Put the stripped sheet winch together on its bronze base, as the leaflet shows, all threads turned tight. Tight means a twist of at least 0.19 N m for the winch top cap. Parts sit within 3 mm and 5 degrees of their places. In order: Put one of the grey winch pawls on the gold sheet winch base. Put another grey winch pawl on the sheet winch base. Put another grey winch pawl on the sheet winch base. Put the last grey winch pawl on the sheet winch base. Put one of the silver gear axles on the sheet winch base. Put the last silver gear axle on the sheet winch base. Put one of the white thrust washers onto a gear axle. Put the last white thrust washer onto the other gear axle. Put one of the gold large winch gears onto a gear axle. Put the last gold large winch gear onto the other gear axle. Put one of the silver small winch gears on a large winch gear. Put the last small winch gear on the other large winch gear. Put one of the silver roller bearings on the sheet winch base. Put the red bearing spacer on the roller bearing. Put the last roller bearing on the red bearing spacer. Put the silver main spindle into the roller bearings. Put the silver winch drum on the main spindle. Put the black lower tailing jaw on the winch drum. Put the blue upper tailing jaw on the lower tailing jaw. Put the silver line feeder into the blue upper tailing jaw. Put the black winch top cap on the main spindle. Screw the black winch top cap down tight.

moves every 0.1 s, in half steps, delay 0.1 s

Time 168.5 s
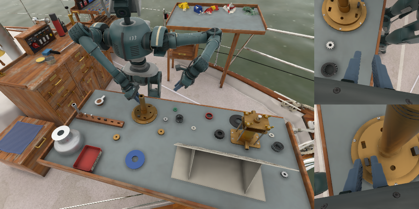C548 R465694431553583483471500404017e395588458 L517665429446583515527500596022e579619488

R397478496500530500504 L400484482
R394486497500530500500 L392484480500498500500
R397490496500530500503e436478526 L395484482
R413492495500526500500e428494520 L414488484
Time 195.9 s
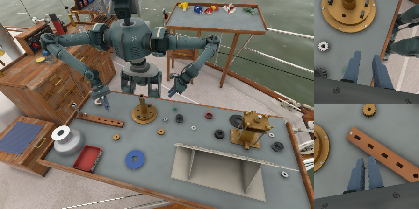C548 R417685411531583453416500445008e341606471 L509681431444583505509500600023e580632492

R579498517500462500500e539494470
R581498518500462500500e544496470 Le499506502
R581500516500462500500e544502470
R580500515500462500500e544508470
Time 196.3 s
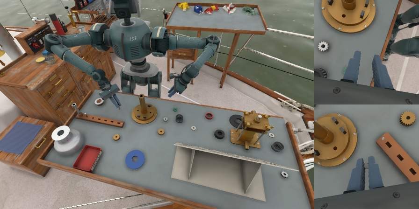C548 R434685415542583464435500424008e350605464 L509681431444583505509500600023e580632492

R579500517500462500500e544514470
R579504517501462498500e541524471
R576514518501462498500
R570522517498464499500
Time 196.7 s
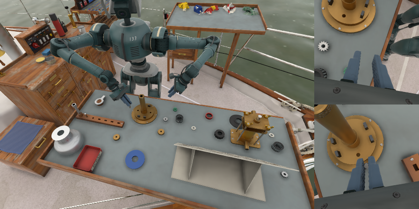C548 R451686418551583477458501409008e359608458 L509681431444583505509500600023e580632492

R550532511498476499500
R528538507500486500500
R512526504
R502510501
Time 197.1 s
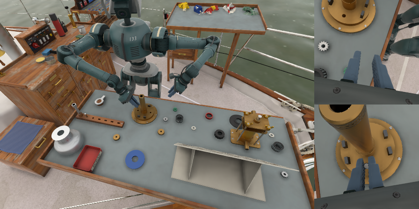C548 R460693420554583486473501404008e366617453 L509681431444583505509500600023e580632492

hold
R500500500
hold
R499502497
R498506495
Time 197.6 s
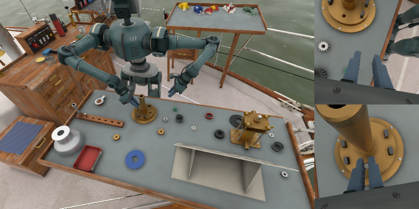C548 R460693420554583485473500404008e367617453 L509681431444583505509500600023e580632492

R498510495
R499512497
R500512500
R502512501
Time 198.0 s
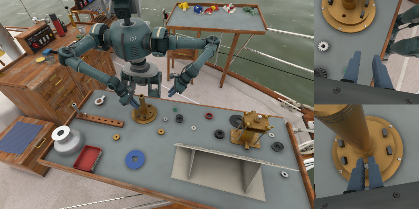C548 R460695419554583485473500404008e367619453 L509680431444583505509500600023e580632492

R500514500
R500512500
R500512500
R500512500
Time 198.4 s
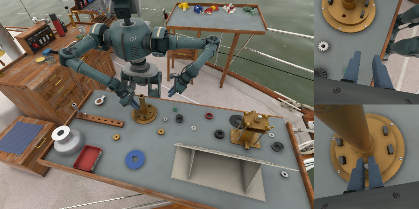C548 R460698419554583485473500404008e367620452 L509681431444583505509500600023e580632492

hold
hold
R500500500
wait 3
R500500500500500500511
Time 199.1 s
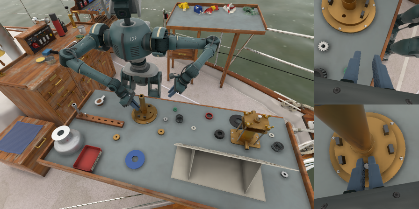C548 R460698419554583485473500404008e367621452 L509681431444583505509500600023e580632492

hold
hold
hold
R499490502
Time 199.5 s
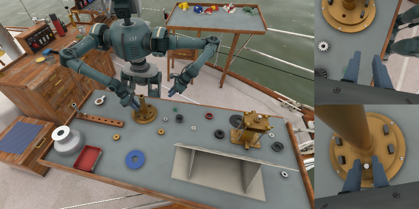C548 R460699419554583485473500404019e367621452 L509680431444583505509500600023e580632492

R494468504
R484446510499500502504
R464432522
R446428536502500501508
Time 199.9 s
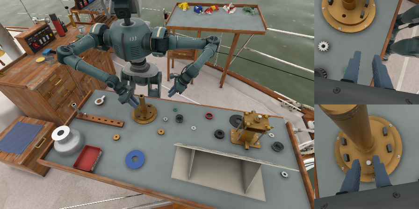C548 R458691421553583485473500404023e365617454 L509681431444583505509500600023e580632492

R436432544502500501500
R430438550501500503508
R430440552
R428442551503500504504e430468566
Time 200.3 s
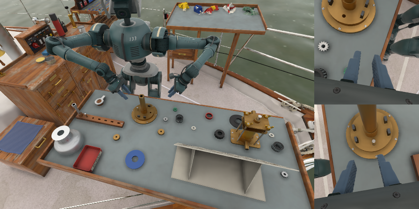C548 R444677431552584485473499404040e351607463 L509681431444583505509500600023e580632492

R426444550e431474573
R428444551e432482578
R427444553e433490585
R425444552503498504500
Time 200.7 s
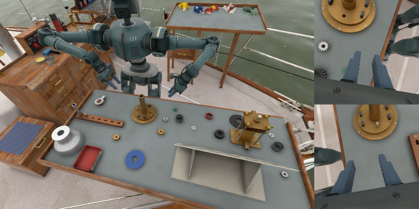C548 R429665441551585485473500404044e336602478 L509680431444583505509500600023e580632492

R425444552
R425442552
R425442552501500503500
R429446549
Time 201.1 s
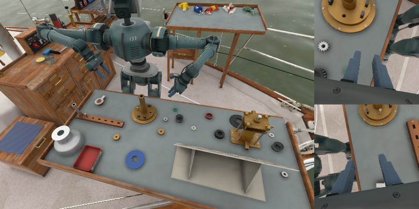C548 R413653452550585486474500404044e324603498 L509681431444583505509500600023e580632492

R436452544
R450462533504500502500 L491496500
R473480518 L466484501
L440474499500502500500
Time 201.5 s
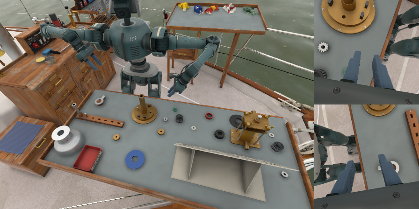C548 R401643461549586486473500404044e318607515 L508680431444583505509500600023e580632491

L418464499500506500500
L403460501500506500500
L398458503500506500500
L398458503
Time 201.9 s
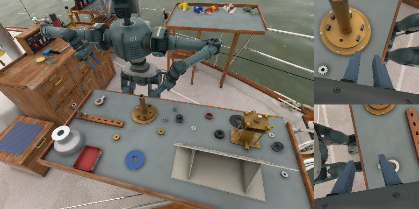C548 R401643461548587487473500404044e318607515 L490672432445583507513499599023e578629479

L398460503499504502500
L395468504499504502500
L393480500e439464398
L393494496e426462401
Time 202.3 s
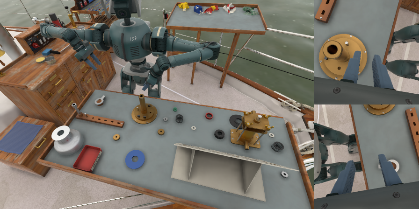C548 R401643461548587487473500404044e318607515 L468665433445583509516500599023e570624458

L393508487
L394520479500498500500
L396526475
L398528472499496502500
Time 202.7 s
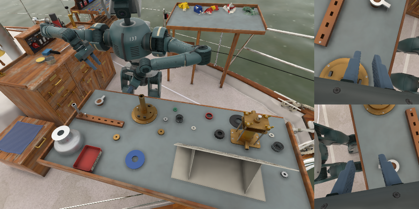C548 R401643461548587487473500404044e318607515 L446667430445583509515499599023e553617437

L399530470e401494442
L399532470497496501500
L400532468498496499500
L400532468
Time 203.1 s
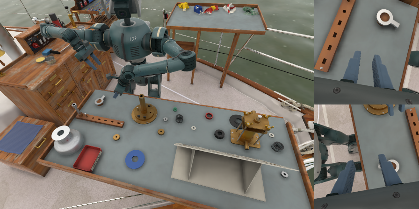C548 R401643461548587487473500404044e318607515 L424673425445583508513500599023e531616425

L400532468499496502500
L398532467
L400532468500496500500
L400532468498496499500
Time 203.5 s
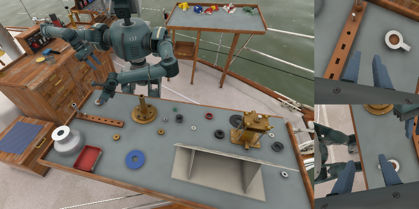C548 R401643461548587487473500404044e318607515 L402679419444583507512499599023e510620419

L401532466
L405530466497496501500
L412528470
L434522476
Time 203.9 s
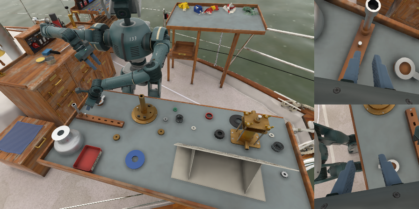C548 R401643461548587487473500404044e318607515 L381685413444583506509499600023e488627419

L468512484500498500500
hold
L503502495
hold
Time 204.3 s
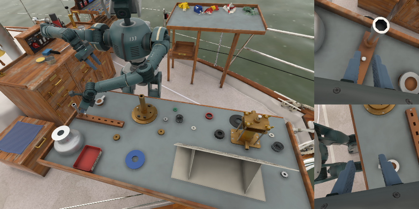C548 R401643461548587487473500404044e318607515 L375687411444583505509499600023e478630422

L498510499
L492528498
L489542499
L491542500
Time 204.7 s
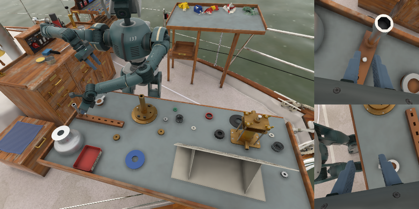C548 R401643461548587487473500404044e318607515 L374691411444583505509499600023e477632422

L498536499
L500528500e496508503
Re501494503 L500520500
L500508500
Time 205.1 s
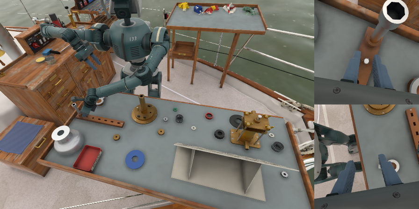C548 R401643461548587487473500404044e318608515 L373698411444583505509500600023e475636423

hold
hold
L500500500500500500477
hold
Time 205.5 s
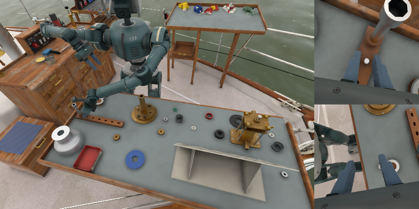C548 R401643461548587487473500404044e318607516 L373699411444583505509500600021e475636424

hold
hold
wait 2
L500492500
L500472500
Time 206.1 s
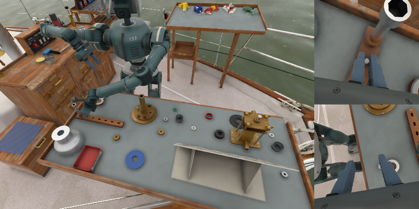C548 R401643461548587487473500404044e318607516 L373699411444583505509500600009e475636424

L510452498
L531442495500502500500
L556444490
L582452487500504500500
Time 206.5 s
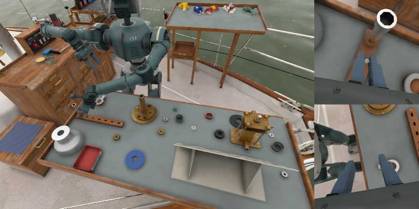C548 R401643461548586487473500404044e318607516 L376691411444583505509500600009e479631422

L598466486500504500500
L605474487500506500500
L605476487502506501500
L607478486503506499500
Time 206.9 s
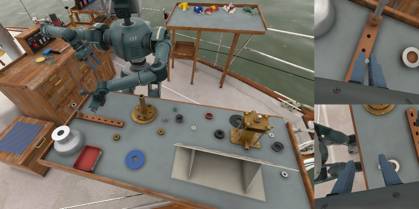C548 R401643461548586487473500404044e318607516 L395682408444583506512501599009e498626418

L608482484501506498500
L608482484501506498500
L607482486
L609482487500504500500e590492529
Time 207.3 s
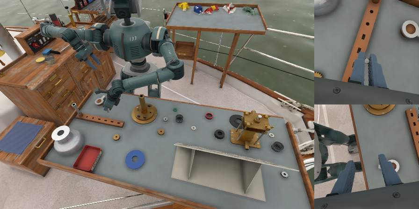C548 R401643461549586487473500404044e318607516 L417678404445583509515500599009e519625420

L609486487500506500500
L607488486503506499500
L606492488503506499500
L609504492500506500500
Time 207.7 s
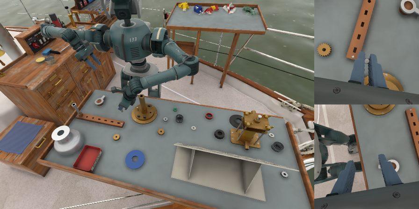C548 R401643461548587487473500404044e318608516 L440674402445583511519500598009e538625427

L609514496
L606524501501504498500e566510551
L600530509501506498500e559508552
L589536524e556506554
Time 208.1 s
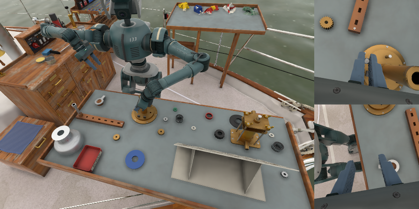C548 R401643461548587487473500404044e318607516 L463677400445583512522500598009e554627437

L569540541500504500500
L539542557500504500500
L514548558
L500550545
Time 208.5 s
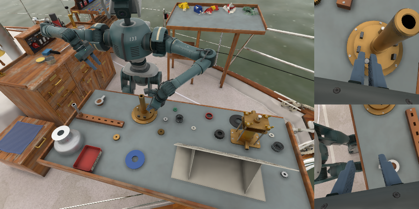C548 R401643461548587487473500404044e318607516 L477685408446583514525500597009e564629448

L497540525
L497522510
hold
L500500500500502500500
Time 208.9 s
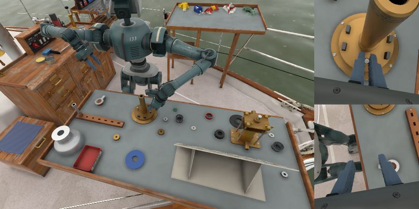C548 R401643461548587487473500404044e318607516 L477693415446583514525500597009e566631451

hold
hold
L500502500
L498504499
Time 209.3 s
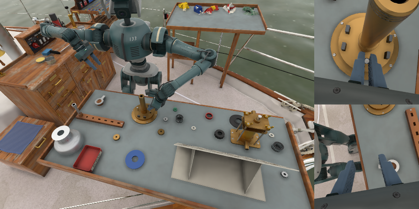C548 R401643461548587487473500404044e318607516 L477693415446583514526500597009e565631450

L498508499
L498510499
L500512500
L500512500
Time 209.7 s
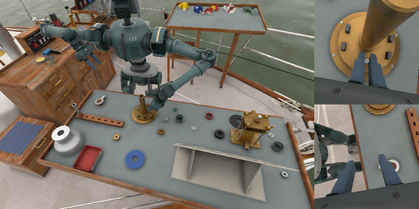C548 R401643461548587487473500404044e318607516 L477695414446583515526500597009e565632450

L500512500
L500514500
L500512500
L500512500
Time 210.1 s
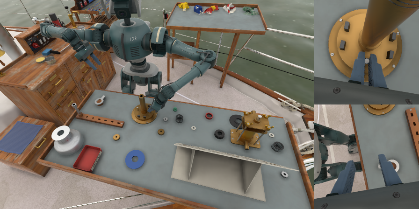C548 R401643461548587487473500404044e318607516 L477697415446583515526500597009e565632450

L500510500
hold
hold
L500500500
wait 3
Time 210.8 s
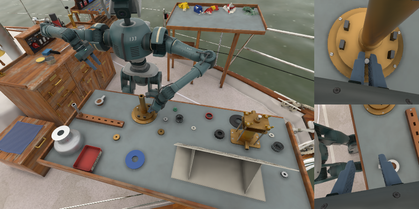C548 R401643461548587487473500404044e318607516 L477698415446583514526500597009e565633450

L500500500500500500510
hold
hold
hold
hold
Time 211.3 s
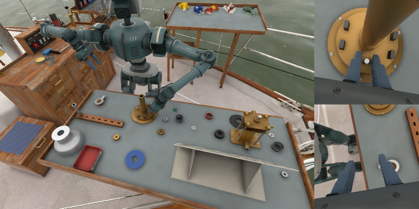C548 R401643461548587487473500404044e318607516 L477698415446583514526500597019e565633450

L502488501500498500500
L507468504500496500506
L524454510501492498500
L546454520500486496522
L565458530500482496500
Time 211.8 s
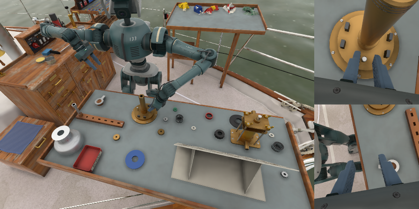C548 R401643461548587487473500404044e318607516 L479693415446583513523500597025e567631453

L577464538500478496511
L584470542500474496500
L586474543500474496500
L581478540500476496500
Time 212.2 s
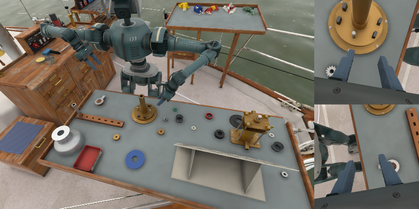C548 R401643461548587487473500404044e318607516 L495685423447585504507500600044e577628473

L572480536500478496500
L550486525502484496500
L521494512
L504500502
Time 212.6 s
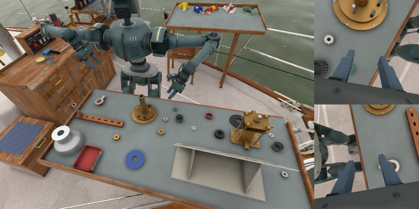C548 R401643461548586487473500404044e318607516 L509681430450586495491500600044e580627493

hold
hold
B500501500
B499504500
